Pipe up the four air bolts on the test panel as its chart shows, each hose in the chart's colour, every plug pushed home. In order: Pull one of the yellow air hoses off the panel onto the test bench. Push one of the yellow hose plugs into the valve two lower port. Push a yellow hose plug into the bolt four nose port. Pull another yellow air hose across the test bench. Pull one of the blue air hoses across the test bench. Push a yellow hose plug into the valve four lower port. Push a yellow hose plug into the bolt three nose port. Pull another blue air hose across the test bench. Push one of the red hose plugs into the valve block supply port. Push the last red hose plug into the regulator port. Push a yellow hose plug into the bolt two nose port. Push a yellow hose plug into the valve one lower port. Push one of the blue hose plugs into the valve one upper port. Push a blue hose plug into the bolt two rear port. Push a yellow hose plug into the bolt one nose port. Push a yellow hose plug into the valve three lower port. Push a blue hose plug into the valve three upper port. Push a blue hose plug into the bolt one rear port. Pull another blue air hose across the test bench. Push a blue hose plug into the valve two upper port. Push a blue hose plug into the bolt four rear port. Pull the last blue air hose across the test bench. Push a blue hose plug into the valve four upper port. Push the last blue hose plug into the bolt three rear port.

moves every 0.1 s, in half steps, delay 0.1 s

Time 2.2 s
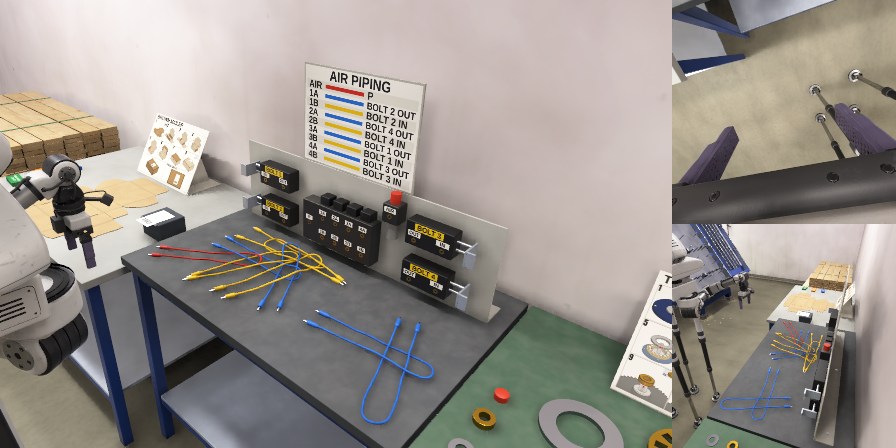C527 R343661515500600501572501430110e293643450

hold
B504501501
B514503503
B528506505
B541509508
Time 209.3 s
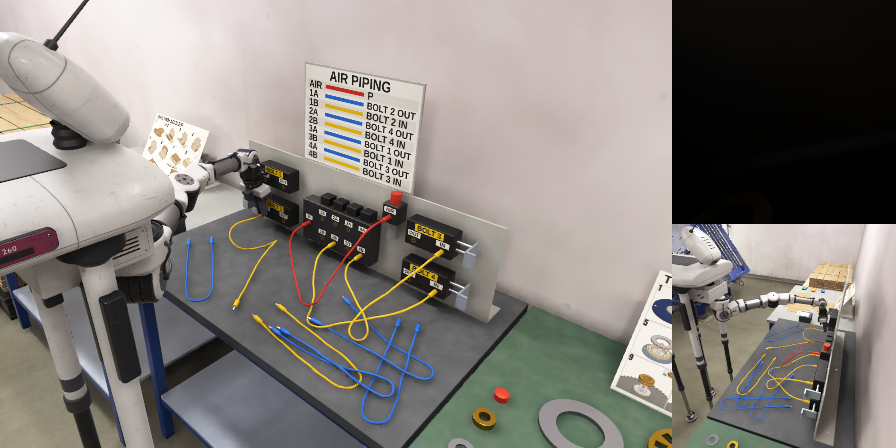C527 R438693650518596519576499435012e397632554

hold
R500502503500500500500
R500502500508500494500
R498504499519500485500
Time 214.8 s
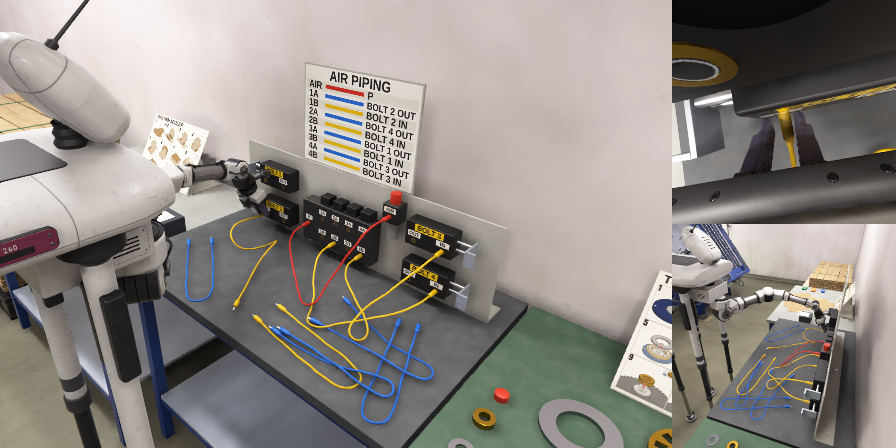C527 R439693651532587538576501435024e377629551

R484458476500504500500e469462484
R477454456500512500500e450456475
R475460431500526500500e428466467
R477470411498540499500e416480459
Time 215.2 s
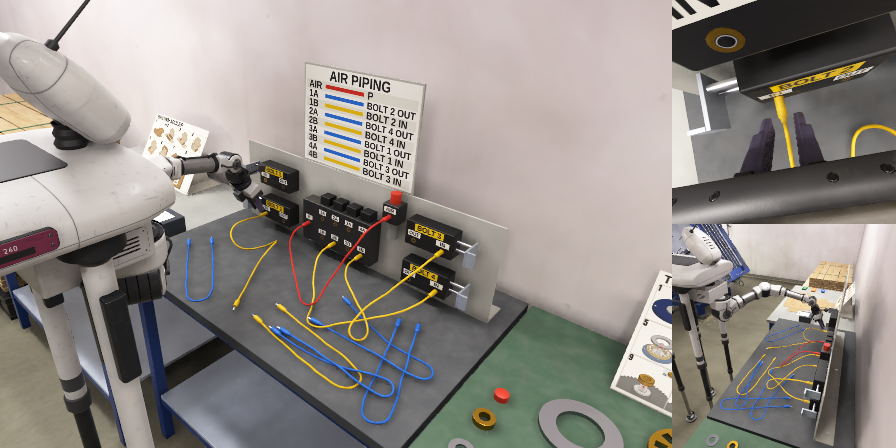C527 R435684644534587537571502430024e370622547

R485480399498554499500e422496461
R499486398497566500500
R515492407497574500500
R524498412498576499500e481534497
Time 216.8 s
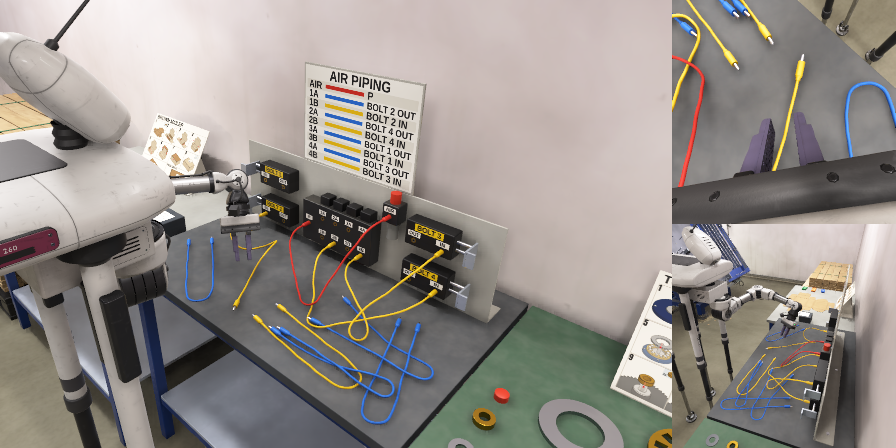C527 R436687555511587452403499476024e350632539

R499530416498550499500e513514509
R497534439499532502500
R498530463499516502500
R499520483
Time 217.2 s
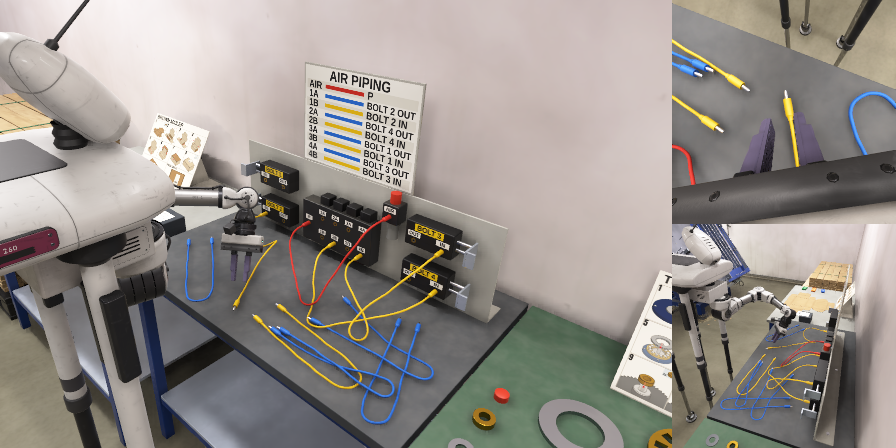C527 R436693539495587451400499509024e353635541

hold
hold
hold
R498510499
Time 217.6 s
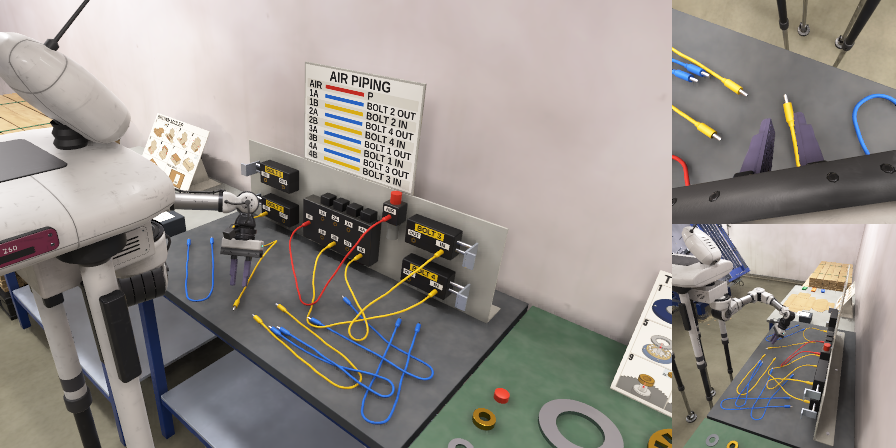C527 R436695538494587451400499510024e352637541

R495524496
R494540492e494520498
R494550489500500497500e493522496
R495548488
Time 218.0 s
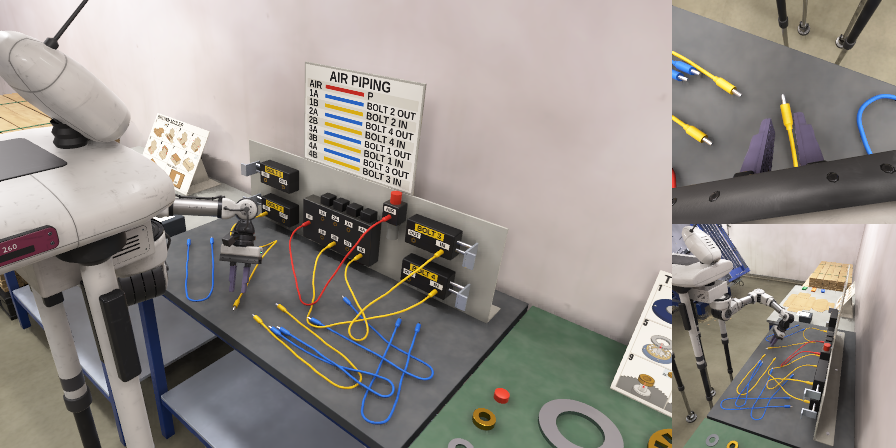C527 R435701537494587450400499510024e352639541

R496536489
R498522490
R498516490
R500508494
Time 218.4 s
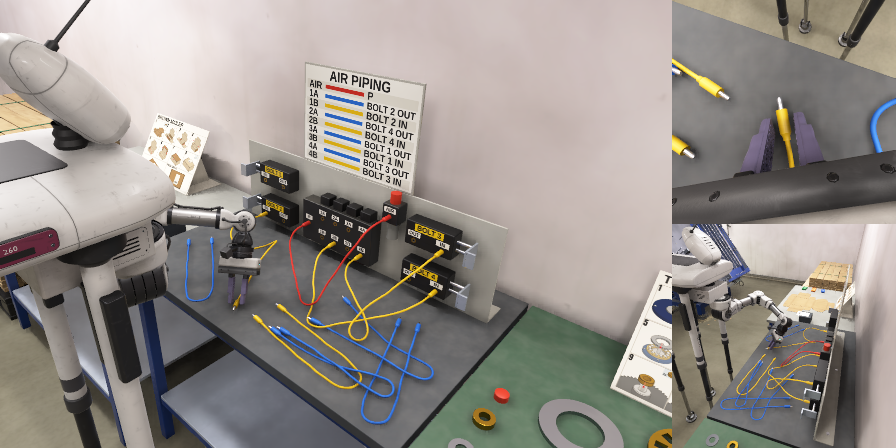C527 R434708534495587450400500510024e350644540

R500504497500500500477
hold
hold
hold
hold
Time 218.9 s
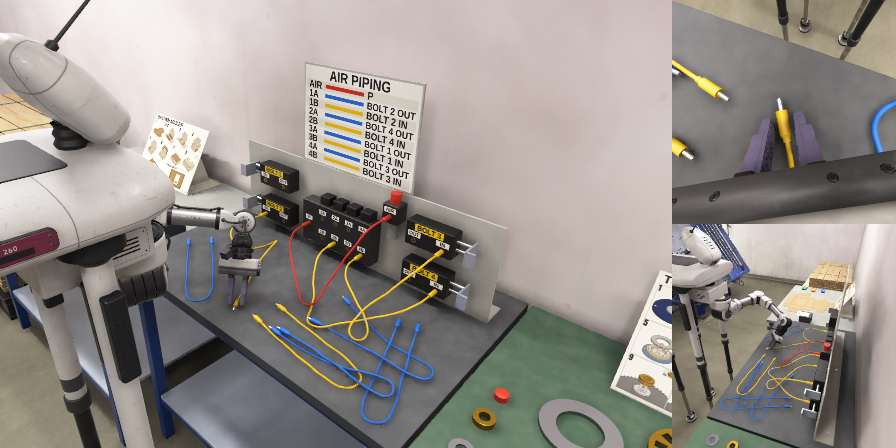C527 R434708534495587451400500510021e350644540

hold
hold
hold
R502496504
R505486510500498500500
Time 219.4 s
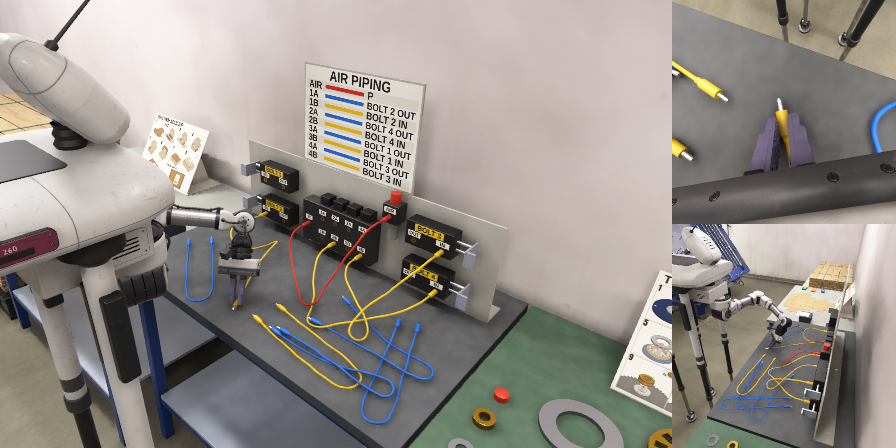C527 R434708534495587450400500510012e350644540

R513466519500486500500
R521448524500472500500e497474500
R534436527500454500500
R546432527500438500500e487466491
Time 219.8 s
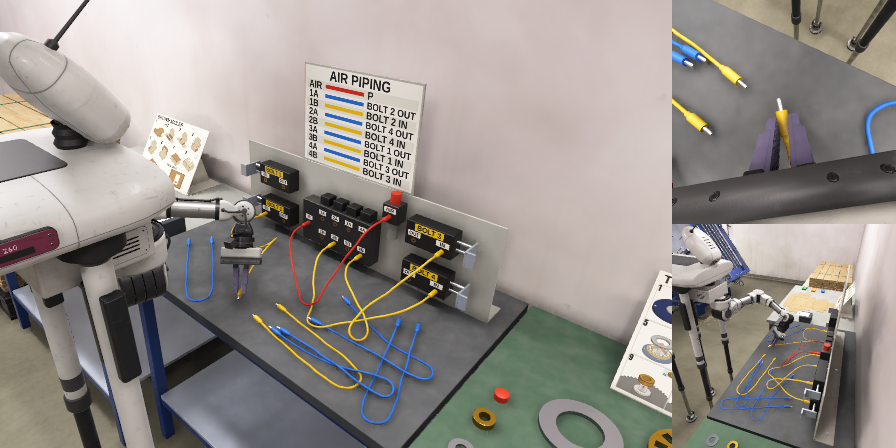C527 R437700538503587450400500495012e350641540

R551430526500430500500e488460489
R553430528500426500500e489456488
R554430529498426499500e486454485
R553432533498426499500e489448485
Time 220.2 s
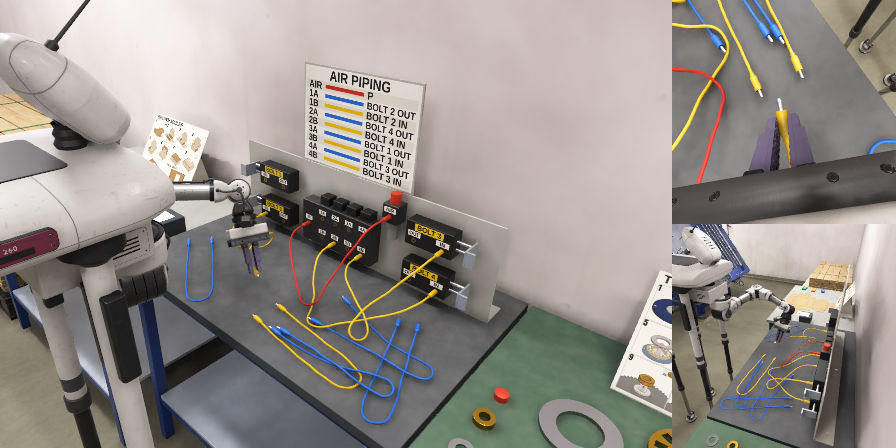C527 R449685544527587459416500445012e348632538

R551444545500426500500e499446489
R549458559500426500500e505446491
R549466575500426500500e517444496
R548468585500426500500
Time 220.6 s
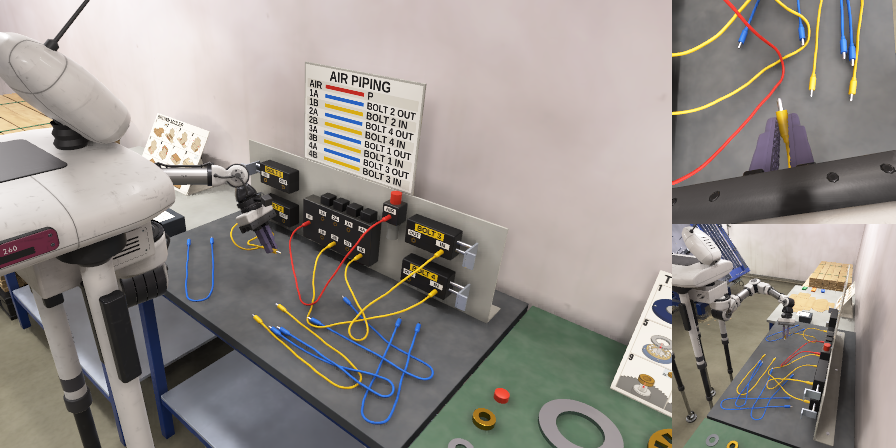C527 R460673555545587479458500409012e348621535

R547464589502424501500e533460508
R544460589502424501500e535486517
R540464585503426500500e538494520
R532474579503426500500e540492519
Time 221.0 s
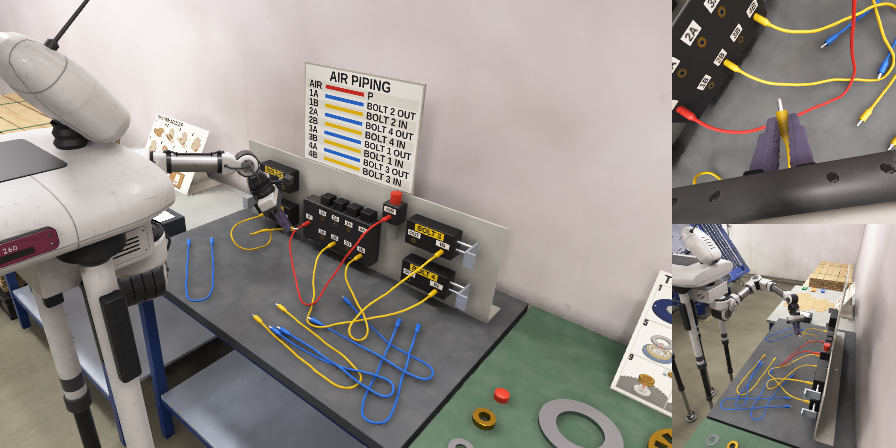C527 R470665574549587506513499401012e355612537

R524500566502430501500e544494520
R519530557500436500500e543512524
R525562556502446501500e549524529
R532580560502456501500e562526533
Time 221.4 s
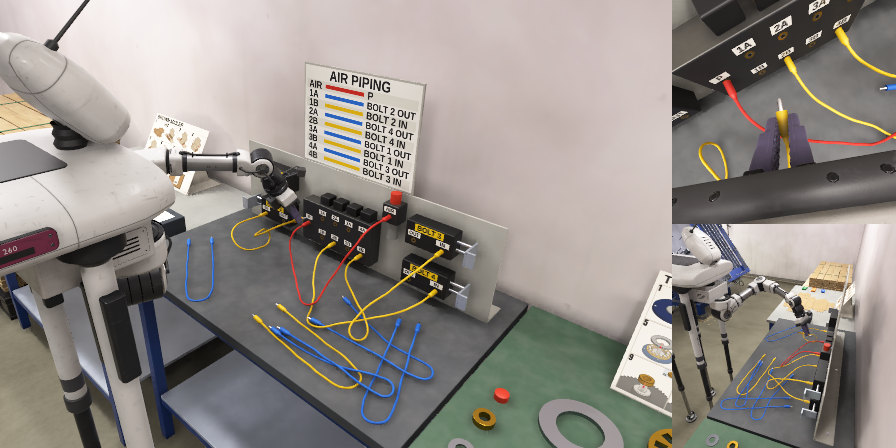C527 R475667588541587529558499419012e364612542

R534584556502468501500e563530531
R529580549502478501500e554534526
R519568533502486501500
R511556518
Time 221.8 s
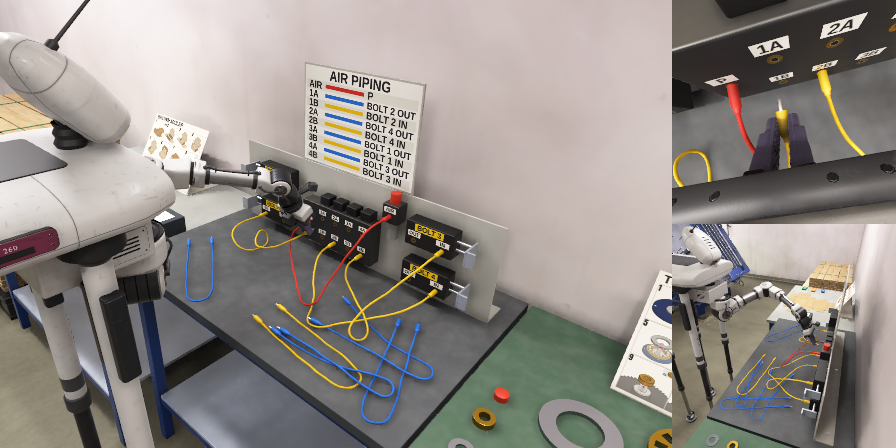C527 R482684599534587537575499434012e376619548

R506540508
R502526504
hold
hold
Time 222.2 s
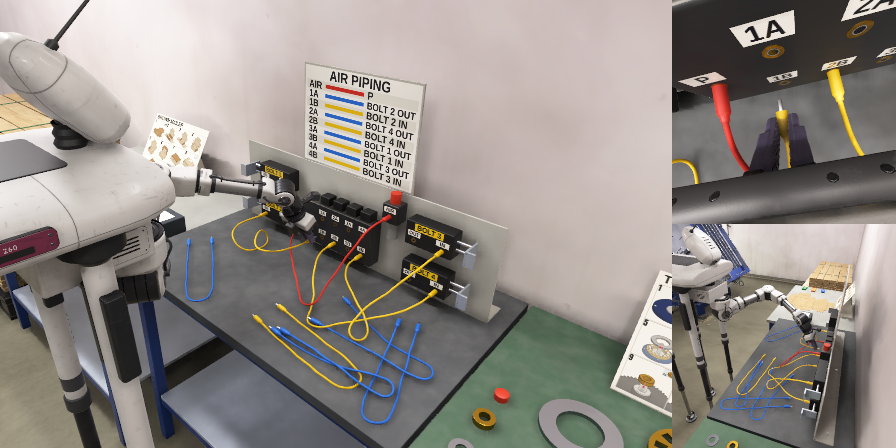C527 R484691601533587538576500435012e380624550

hold
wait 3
R501500498500498500500
hold
R500502500500500500500
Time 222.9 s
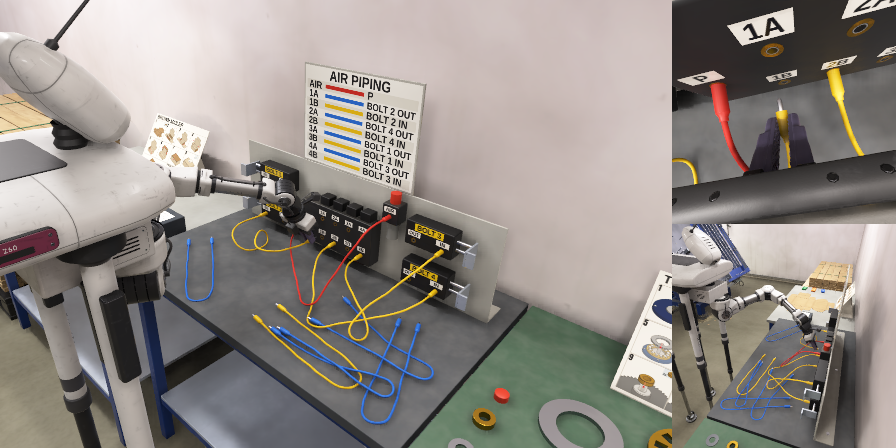C527 R484691600532587538576500435012e380624550

hold
R502500501
R508502499
R516504500
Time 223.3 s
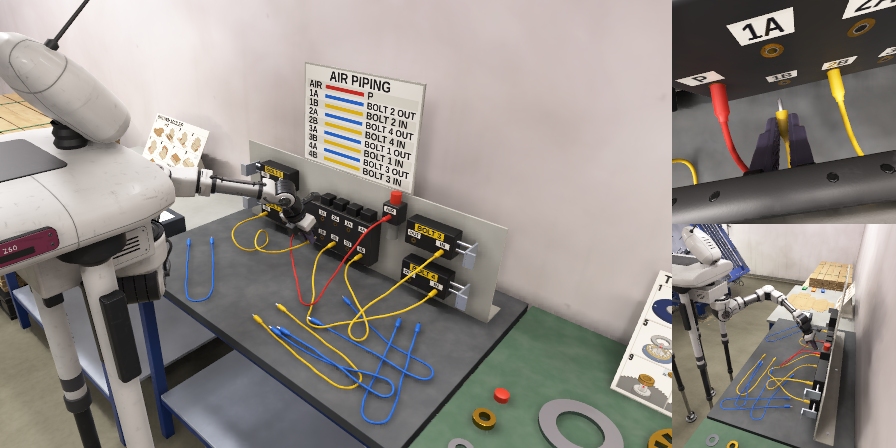C527 R484691601533587538576500435012e380624550

R520506507
R521504513e523500504
R518502513
R514500515
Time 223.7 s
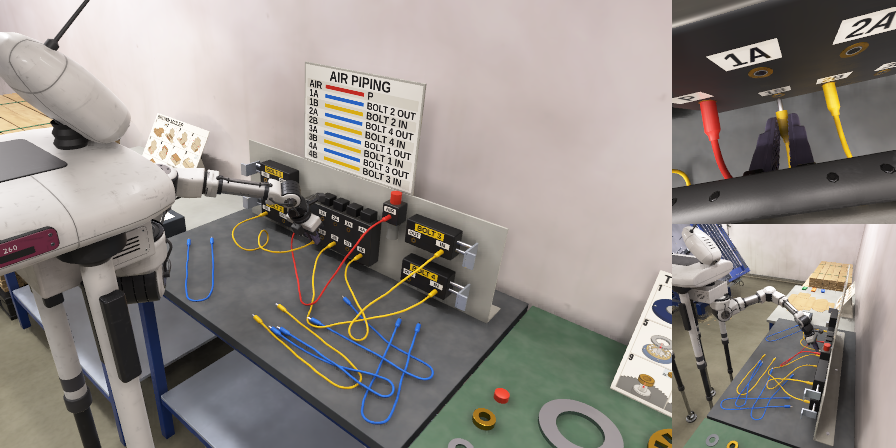C527 R489692603533587538576500435012e385625552

R511500512
R509500511
hold
hold
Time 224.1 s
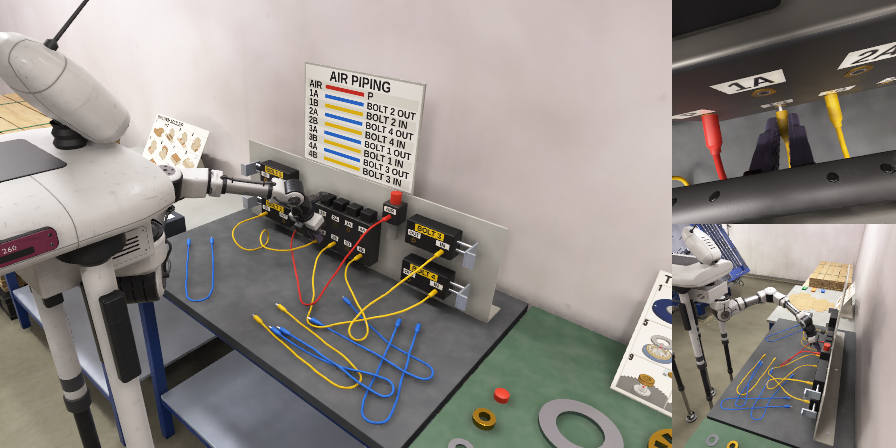C527 R490692604532587538576500435012e387626552

R508500509
R512500513
R515500516
R515500519
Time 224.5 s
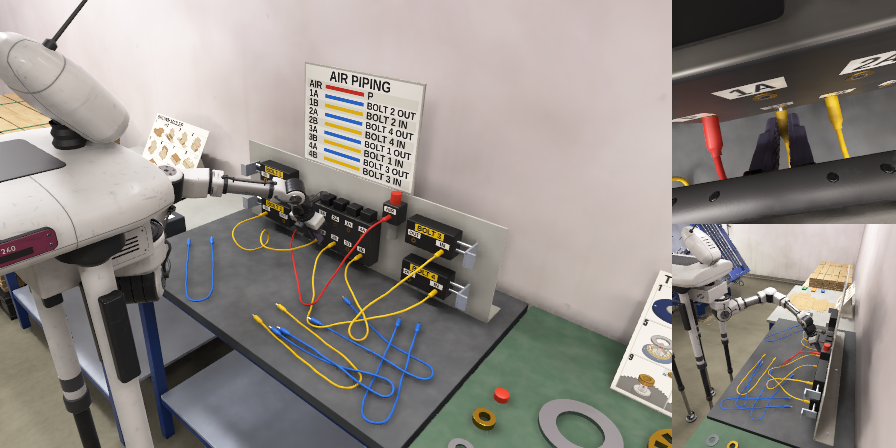C527 R490692604531587537576500435012e388626552

R514500515
R511500512
R508500509
R505500504
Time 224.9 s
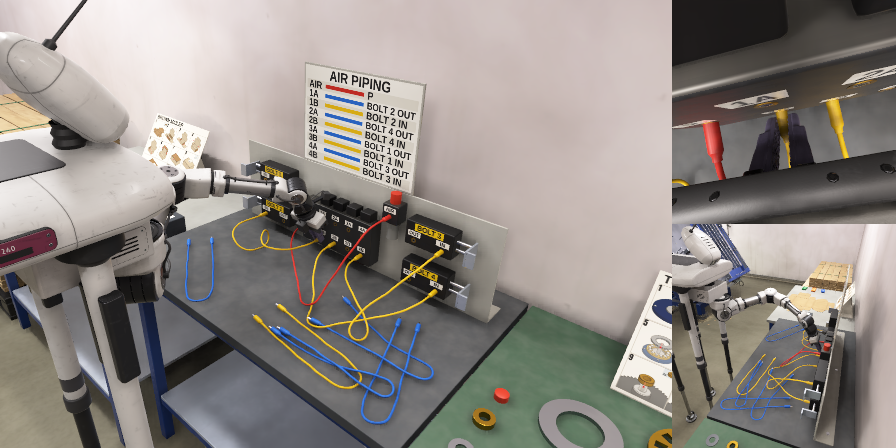C527 R491692605531588537576500435012e389627552

R502500501
R497500497
hold
R498500496
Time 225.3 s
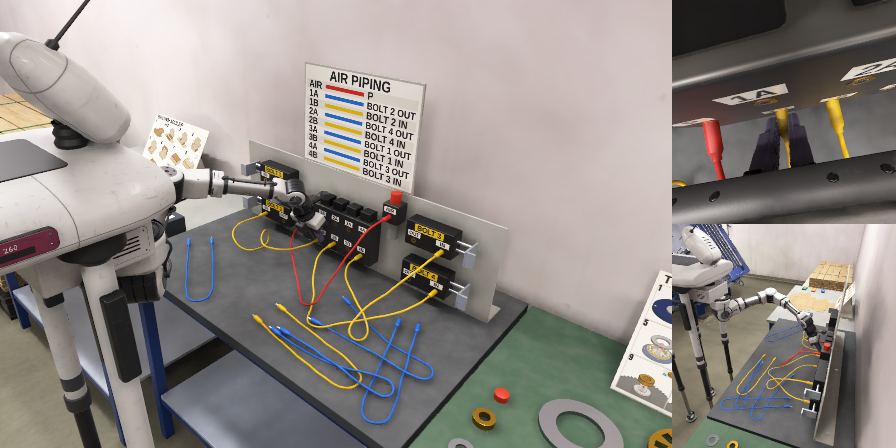C527 R491692605533586538576500435012e388627552

hold
hold
R498500496499500502512
hold
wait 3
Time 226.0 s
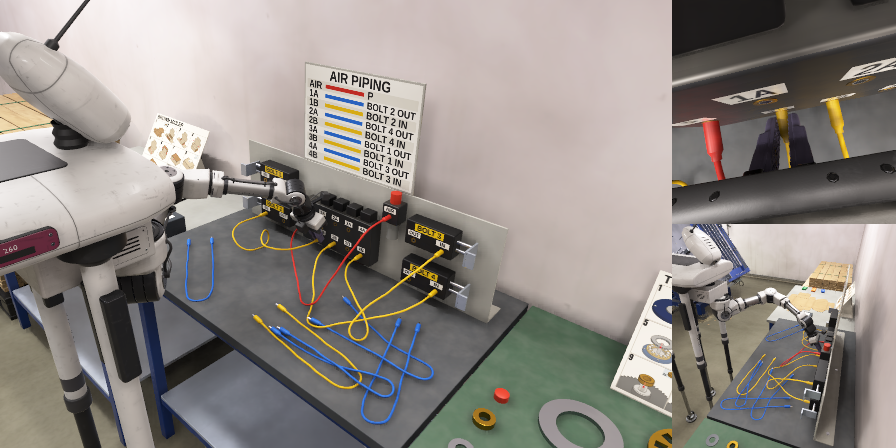C527 R491692605532587538576500435017e388627552

hold
R498496499
R494486495e493486496
R486472488e482476493
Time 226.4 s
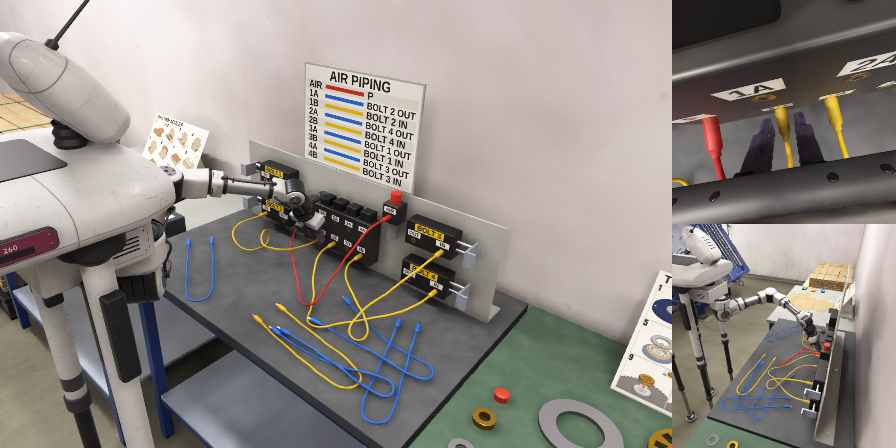C527 R490692604532587538576500435024e387626552

R477456480e472468489
R463444476500496500500e456460483
R443438471500490500500e443454477
R422436471500484500500e430452468
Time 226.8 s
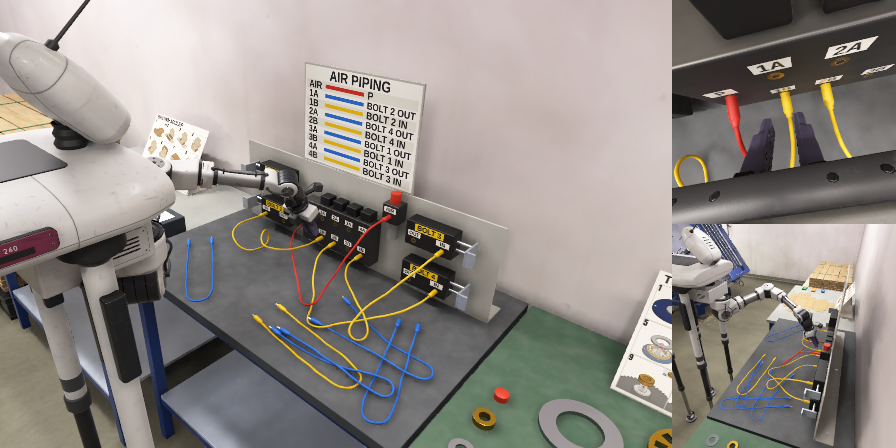C527 R484681600532587539577500437024e381620550

R405440475500480500500e415476466
R397452493498474499500e420492467
R395468517497466500500
R399492537499462502500
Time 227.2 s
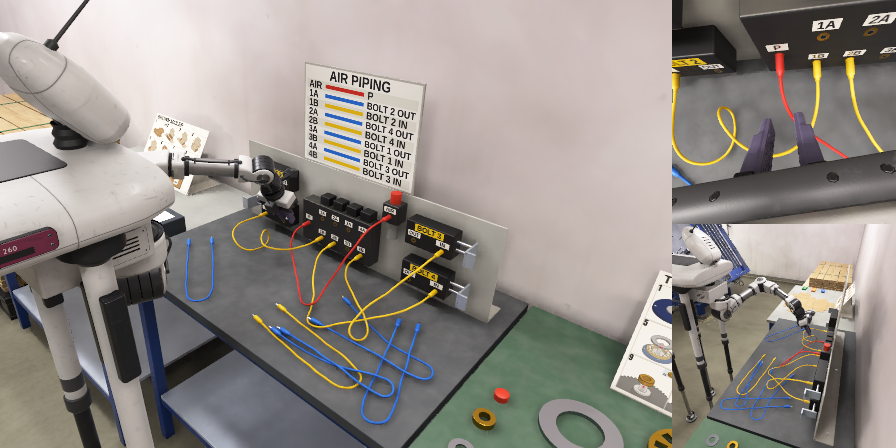C527 R463670597525586544587500451024e365613543

R404518549500462500500e463500481
R401532549500462500500e466506484
R395532538499462502500e462506480
R388524527500462500500e457502473
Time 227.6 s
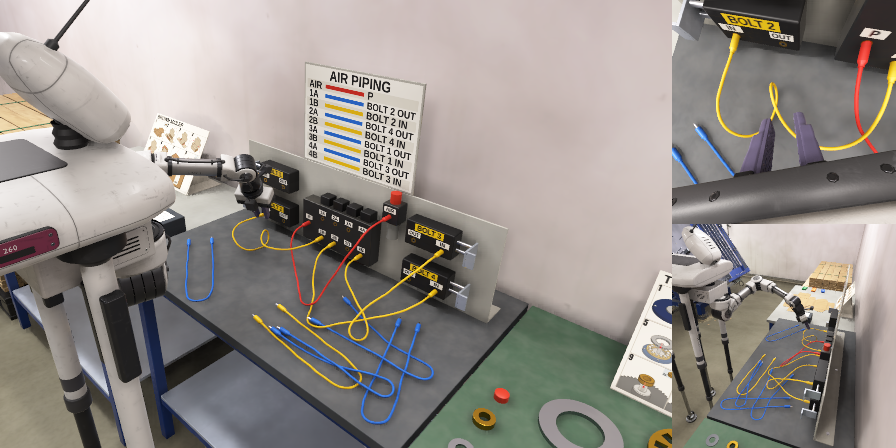C527 R442673606512587549597500477024e355613538

R381512521500460500500e454492465
R376502517502460501500
R376502517500462503500
R392510520499466502500e468498472
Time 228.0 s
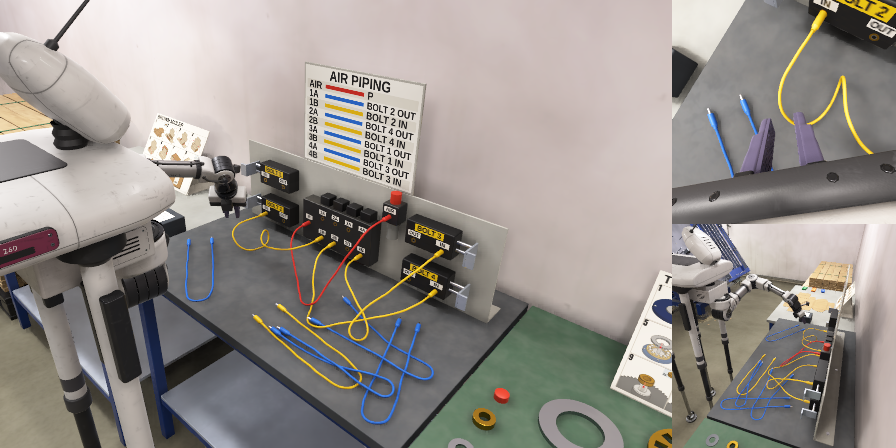C527 R416676611497586550600500507024e345612531

R415522524500474500500
R443528522500484500500
R473528519500492500500
R492520512
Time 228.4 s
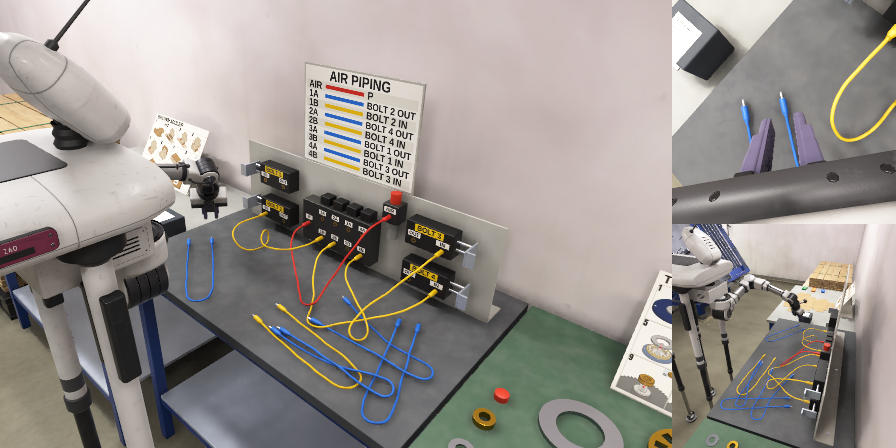C527 R399681616489587548597499524024e340616527

hold
hold
hold
R499514504
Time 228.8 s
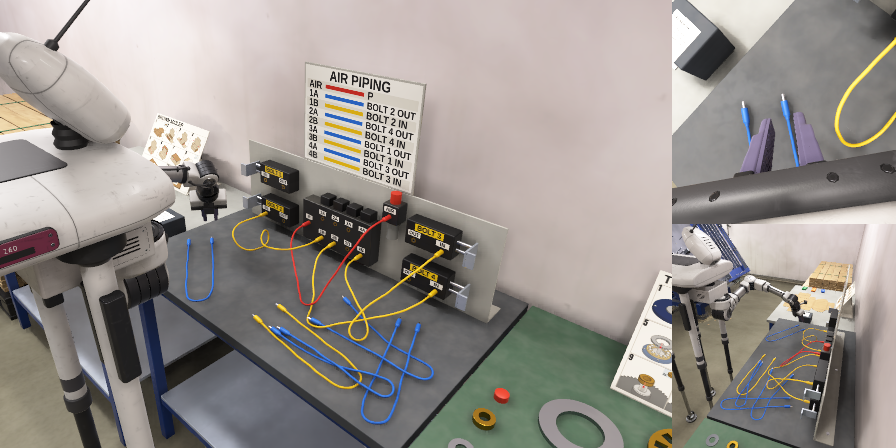C527 R399682617488587548597500524024e340616528

R498532509
R497556513e505524512
R494572516
R493578518502498501500
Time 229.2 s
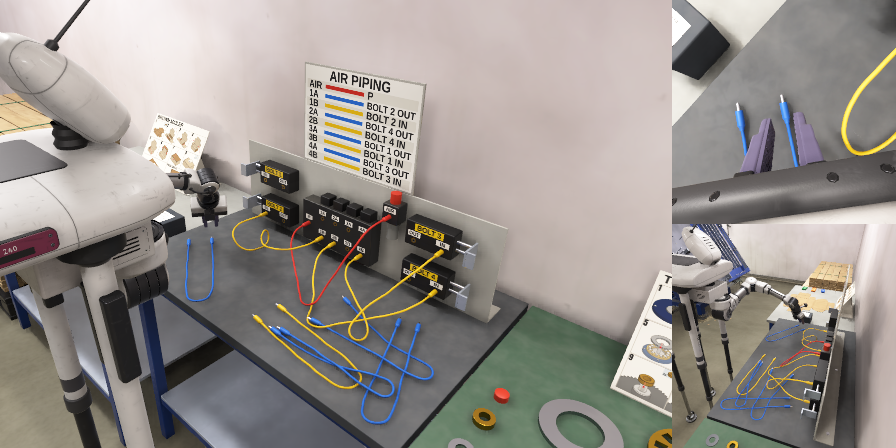C527 R398691619488587548597500524024e341620529

R493576518
R496562517e510536516
R495546514e511520512
R498528511500500500500e506516508
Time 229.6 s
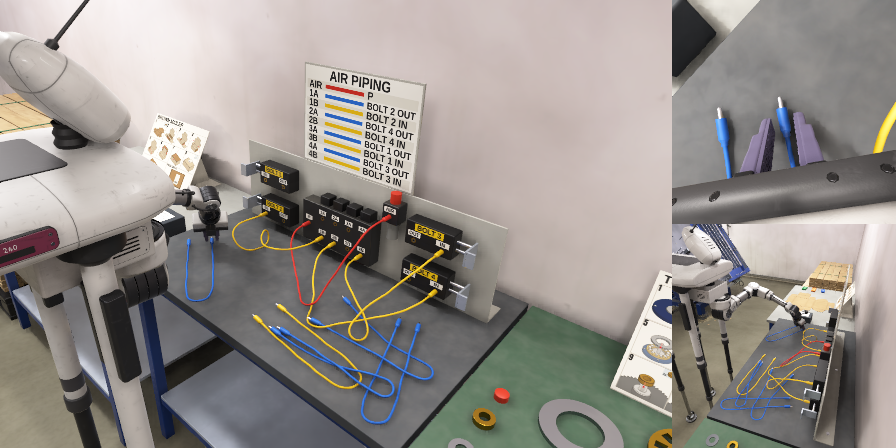C527 R397706623487586549597500525024e342629533

R496516507e503514505
R498508506e503504503
hold
R497508503499500502477
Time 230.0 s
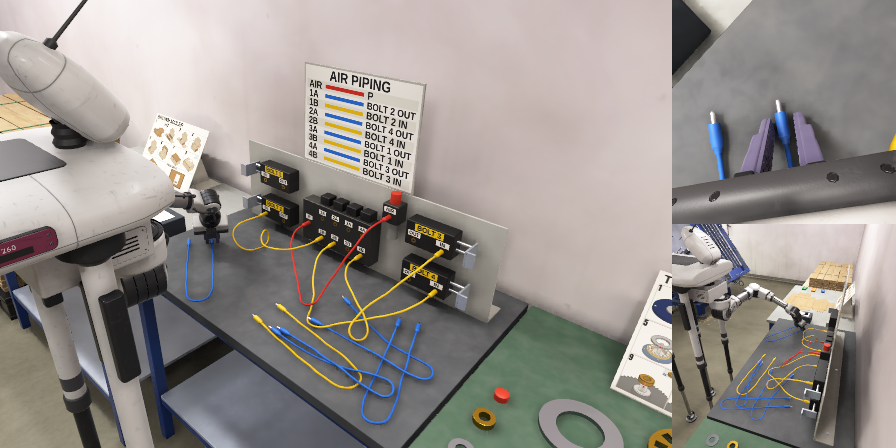C527 R397708624488586549597500525023e343631534

hold
hold
hold
hold
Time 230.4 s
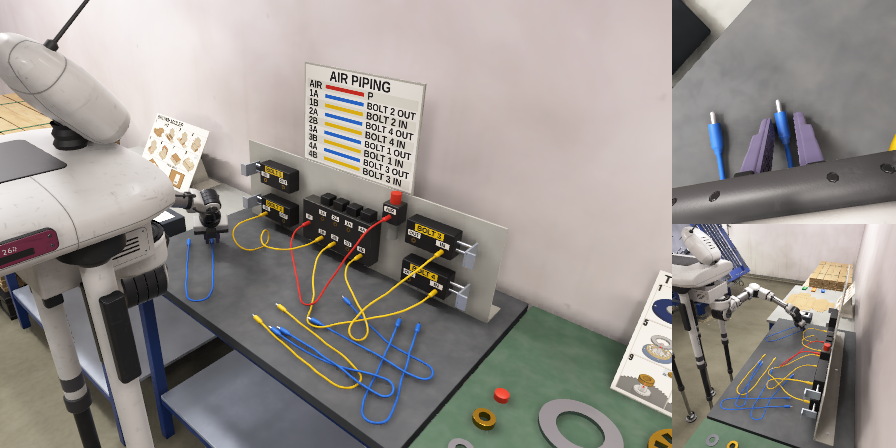C527 R397708624488587549597500524018e343631534

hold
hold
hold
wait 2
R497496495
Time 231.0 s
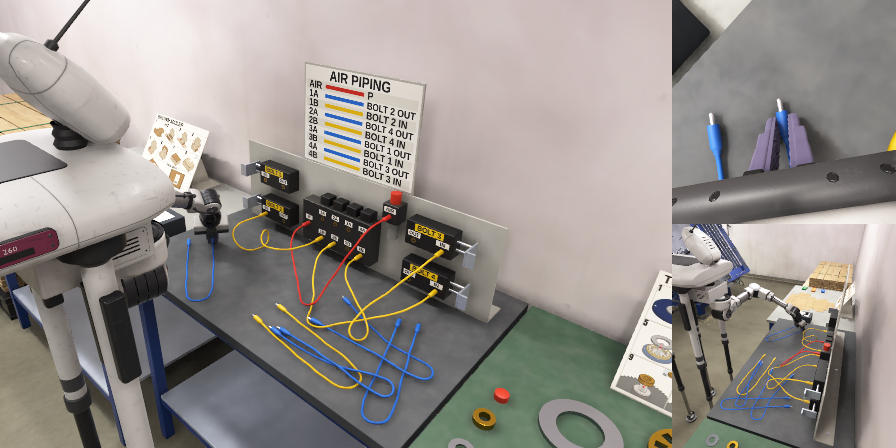C527 R397708624488587549597500524012e343631534

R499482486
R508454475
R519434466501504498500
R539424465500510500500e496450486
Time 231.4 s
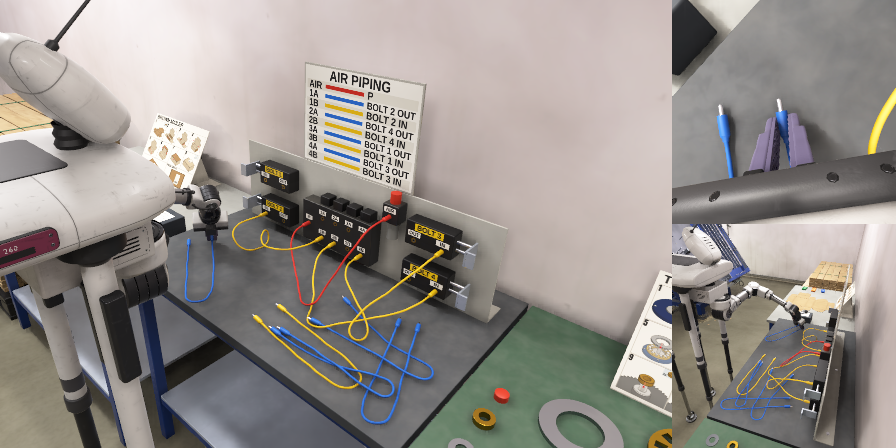C527 R398702620487586549597500524012e342628533

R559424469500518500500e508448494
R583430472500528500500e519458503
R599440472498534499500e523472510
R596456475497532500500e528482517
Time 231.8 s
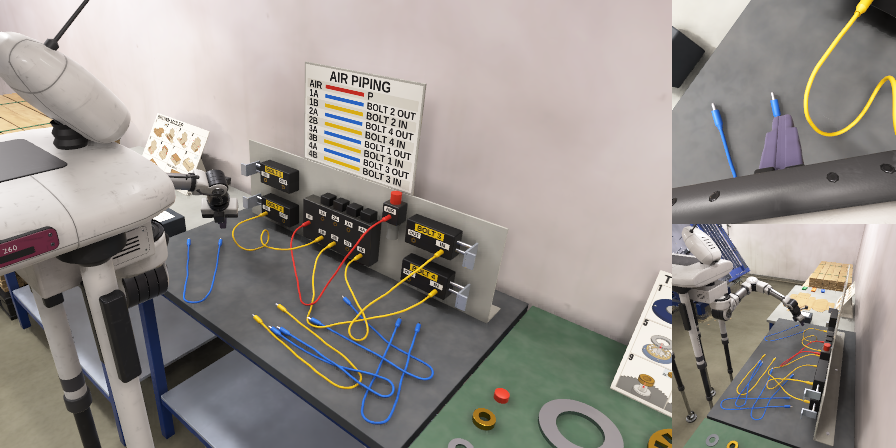C527 R413686613496586550600500508000e343618531

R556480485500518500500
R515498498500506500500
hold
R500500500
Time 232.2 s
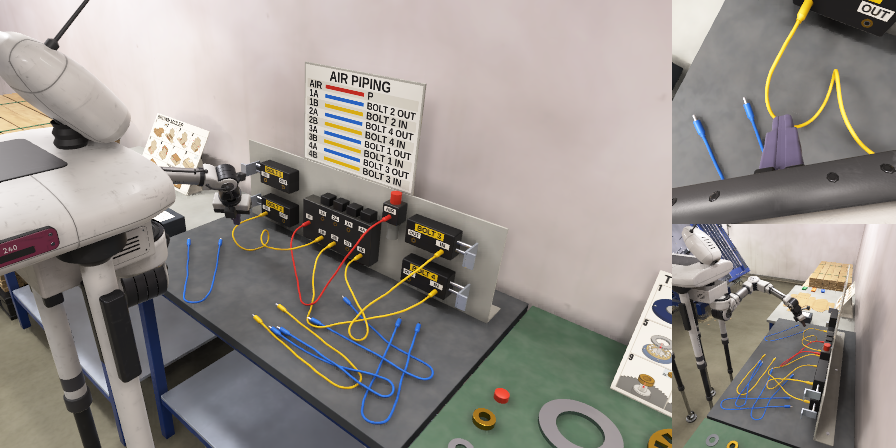C527 R422682611501587550600501497000e346616533

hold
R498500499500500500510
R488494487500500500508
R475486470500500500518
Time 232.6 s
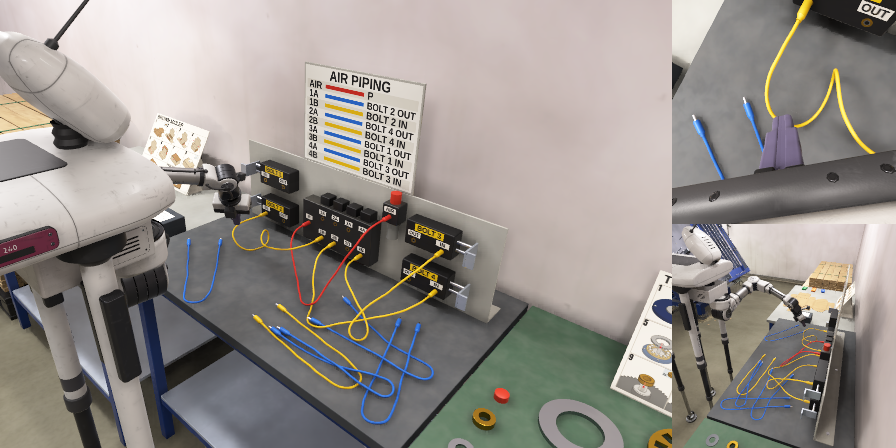C527 R422682610501587550600500496000e346616533

R456474451e454478452
R446468437500500500518e442484439
R452470445e448494444
R468482461e468494461
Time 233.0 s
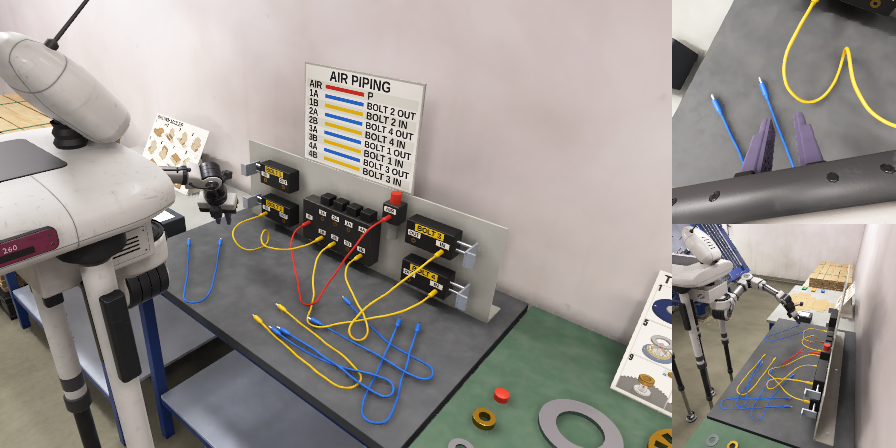C527 R413676599501586550600500496023e337613524

R483492480e483496480
hold
hold
hold
hold
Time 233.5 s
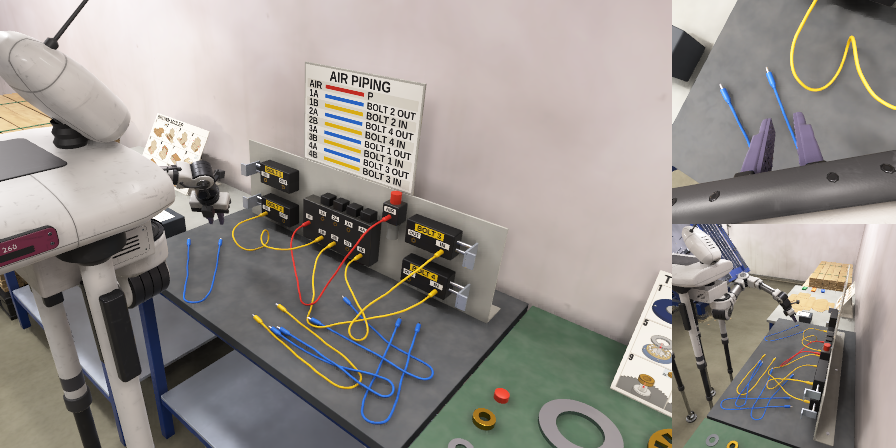C527 R410674595501587550600501496023e333612518

hold
R499500502
hold
R499500502
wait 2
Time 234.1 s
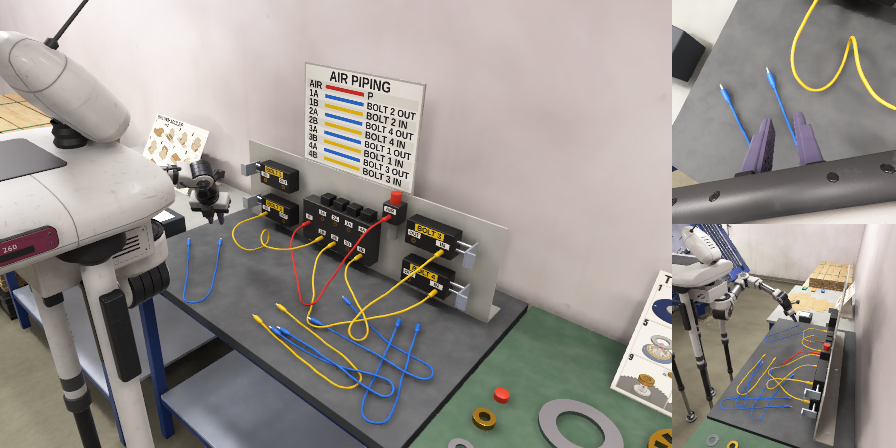C527 R409674596501587550600501496023e333612518

R497500513494496500503
R492498530490490499506
R487502555483484498500
R482506569477482499508
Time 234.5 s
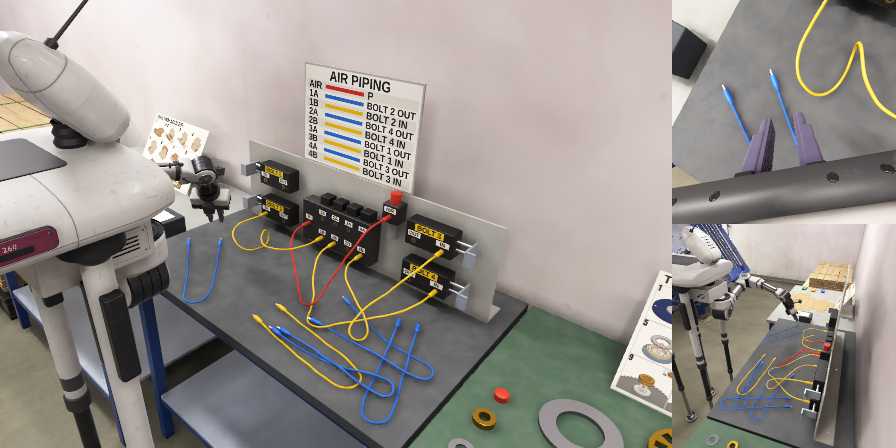C527 R408674600499589545600500501023e334613521

R485518566479484500500e544512547
R488528550486488498500
R492528530493494499500
R498522514
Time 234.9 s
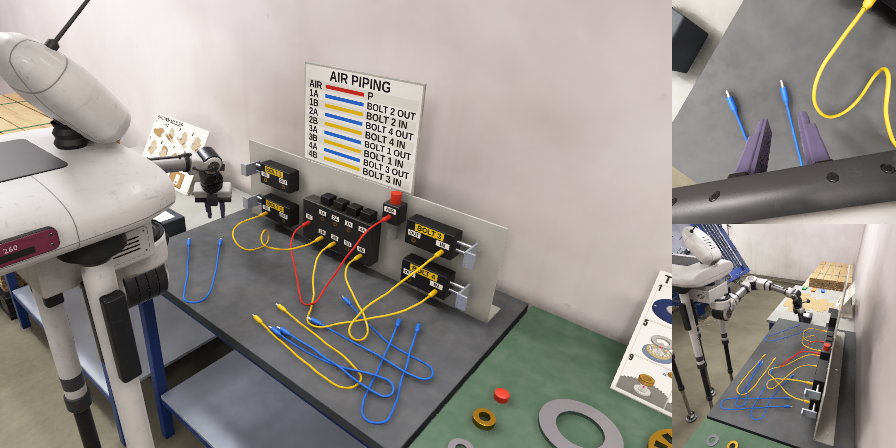C527 R405679613496595532599500512031e342616530

R499514504
hold
R500500500
hold
R502502501500500500494
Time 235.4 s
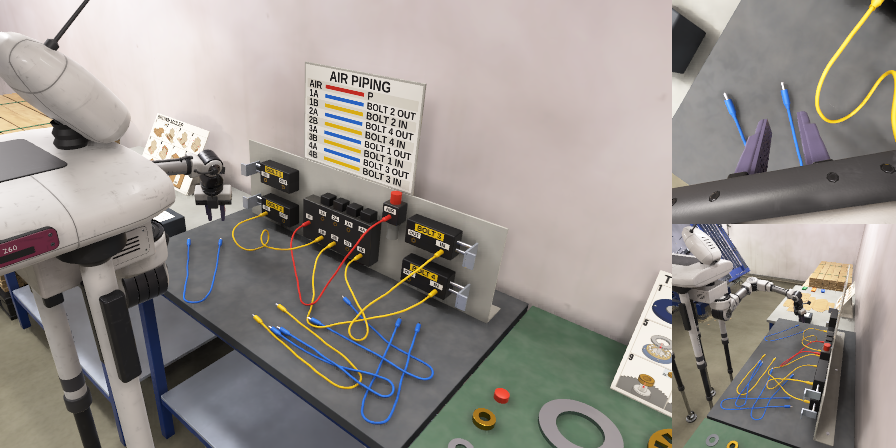C527 R405681614496595532599500512031e343618531

R500514503503500500500
R499532507504498501500
R499556513507498501500e499526507
R500576518510500501500e502530510
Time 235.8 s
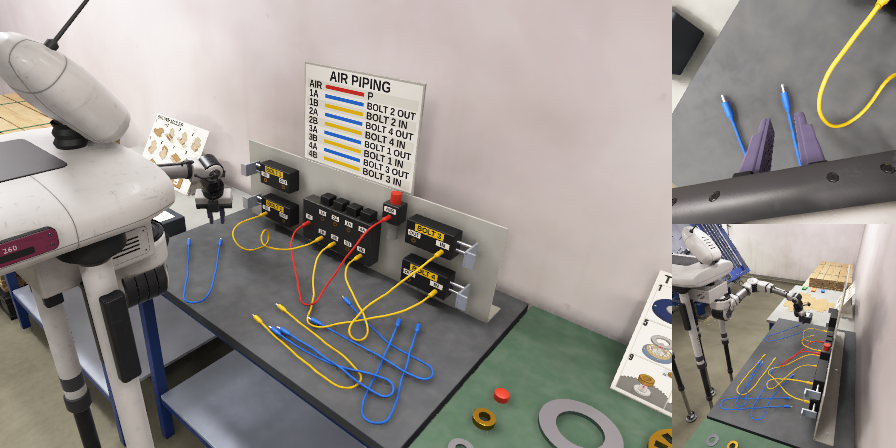C527 R405686615495594534599500513025e343620532

R500584521511500502500
R499580520511500502500
R500564516
R499544513504500498500
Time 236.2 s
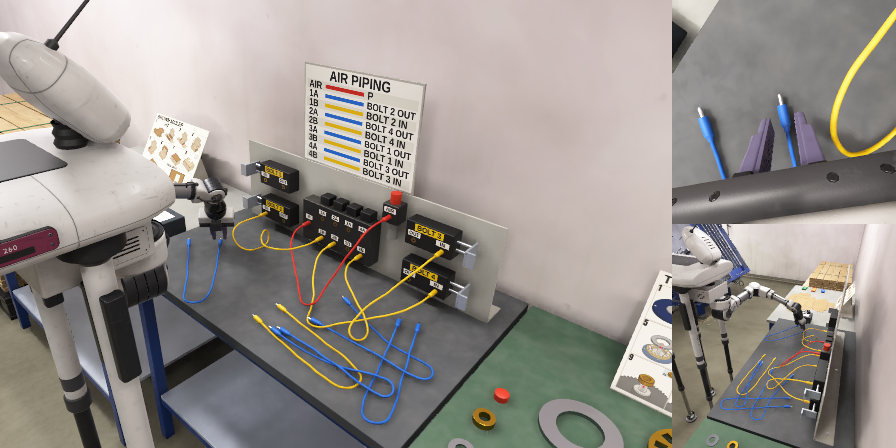C527 R405703620494591541599500513025e344628534

R498528511503500500500
R498518509
hold
R499504502500500500476
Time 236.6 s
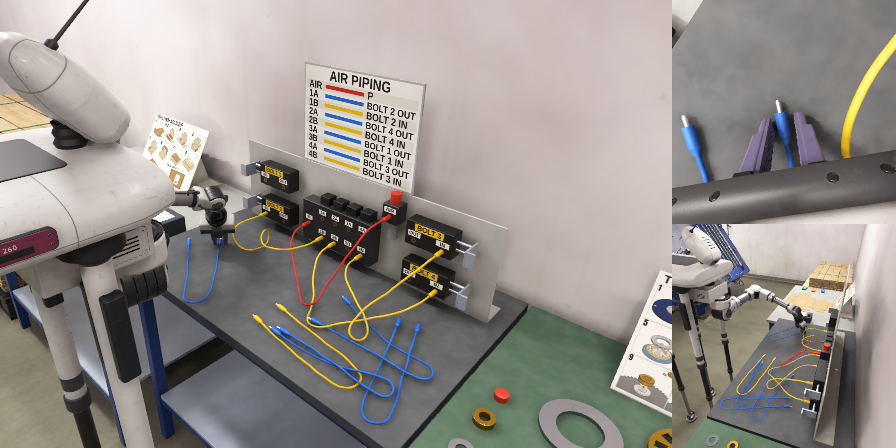C527 R404708622495590542599500513025e345633536

hold
hold
hold
hold
hold
